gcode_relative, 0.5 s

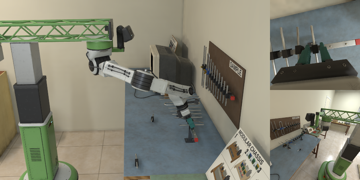R 866 -70 129, 44 1 -90, 3 -100 0, 32. Base. Camera 540 -1680 978, -1 93 -36, 100 0 -2

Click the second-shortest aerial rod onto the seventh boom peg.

G91 G1 X-23.5 Y-11.2 Z23.4 A0.0 B0.0 C-4.3 S38.2
